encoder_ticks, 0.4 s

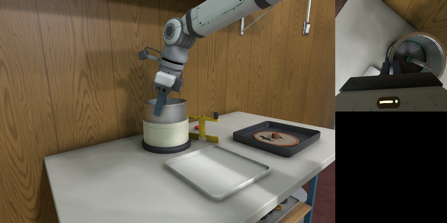R joints 2 5 101 7 56 143, 571 7 130, 32 9 -94, 51 -85 9, 8. Torso joints 240. Camera 136 413 262, 68 -70 -22, -72 -69 -3
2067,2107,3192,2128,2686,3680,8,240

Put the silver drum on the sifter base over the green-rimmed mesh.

2063,2107,3200,2119,2675,3687,0,240
